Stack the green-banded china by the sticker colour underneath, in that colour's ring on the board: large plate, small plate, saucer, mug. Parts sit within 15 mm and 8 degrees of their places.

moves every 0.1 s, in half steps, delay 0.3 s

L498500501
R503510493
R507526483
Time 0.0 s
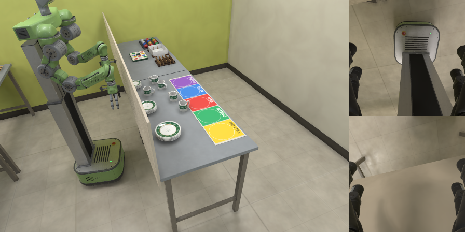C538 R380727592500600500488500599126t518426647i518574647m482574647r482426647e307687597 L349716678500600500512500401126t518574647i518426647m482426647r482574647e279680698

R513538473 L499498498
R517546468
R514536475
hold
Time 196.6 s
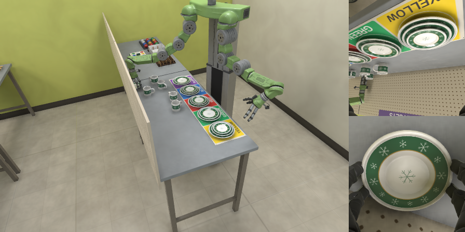C538 R388770728500600500575500434107t518438647i518560646m482561646r482439646e464695729 L608738558435574514479500402126t519601627i518398629m482398628r482602629e611684615

Rt500507501i500488502r500515502
Rt500506501m500488502
hold
Ri500487502
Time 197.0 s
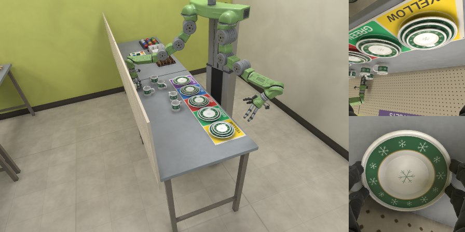C538 R388770728500600500575500434106t518438648i518560647m482560647r482439647e464695729 L608738558435574514479500402126t519601627i518398629m482398628r482602629e611684615

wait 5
R501488502
R503476500
R503462500
R507452500
R518438494497494495500
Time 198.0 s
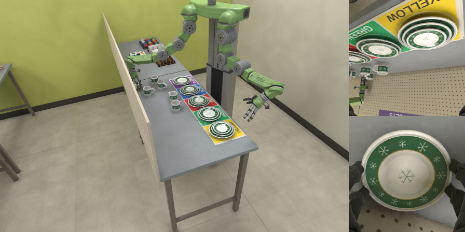C538 R387768728500600500575500434106t518438648i518560647m482560647r482439647e464695729 L608738558435574514479500402126t519601627i518398629m482398628r482602629e611684615

R535436487493488490500
R551444478488482484500
R565454471483476480500
R573460468480474480500
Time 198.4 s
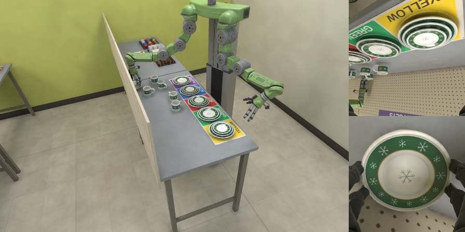C538 R390757727502600498577497436106t518438648i518560647m482560647r482439647e467695729 L608738558435574514479500402126t519601627i518398629m482398628r482602629e611684615

R574464469480474480500
R573466468479472481500
R573466468479474481500
R566468472480478482500
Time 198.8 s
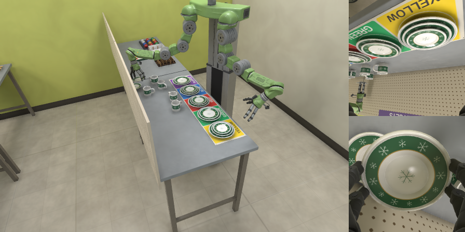C538 R402748721513599489584483449106t518438648i518560647m482560647r482439647e471694728 L608738558435574514479500402126t519601627i518398629m482398628r482602629e611684615

R555474478482480486500
R532486487489488491500
R512496496
hold
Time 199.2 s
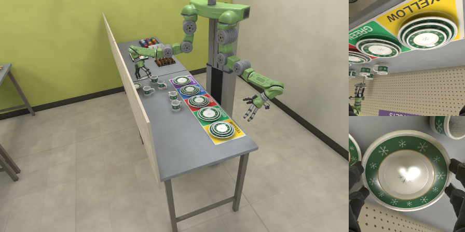C538 R419740714529593478589465471106t518438648i518560647m482560647r482439647e478687728 L609738558435574514479500402126t519601627i518398629m482398628r482602629e611684615

R501498502499500498500i500488501r500516502
hold
hold
R524502485500496503500e524500493 Le500502500
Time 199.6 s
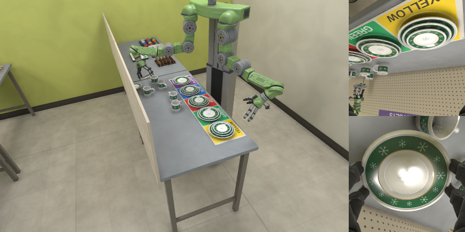C538 R422739712532591476589462475106t518438648i518560647m482560647r482439647e478686728 L609738558435574514479500402126t519601627i518398629m482398628r482602629e611684615

R548502463501494504500
R566504448502492506500
R576504438500490507500
R581504432500490507500
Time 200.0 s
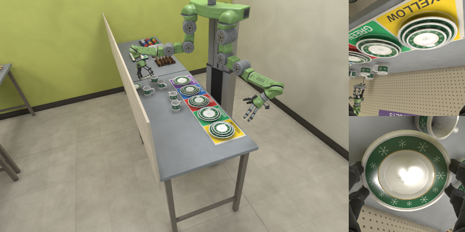C538 R425740710532592476590463477106t518438648i518560647m482560647r482439647e483686727 L608738558435574514479500402126t519601627i518398629m482398628r482602629e611684615

R585506429500490507500
R586506428500488507500
R586506428500488507500
R585506429500488507500
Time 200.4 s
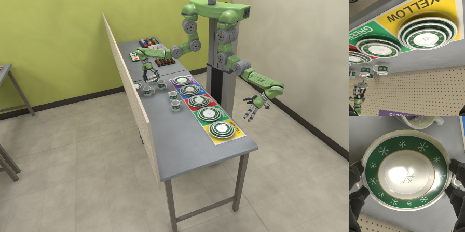C538 R439741698528594479593468481106t518438648i518560647m482560647r482439647e496691724 L609738558435574514479500402126t519601627i518398629m482398628r482602629e611684615

R586508431499488506500
R588508430499488506500
R586506428500488507500
R585506429500490507500
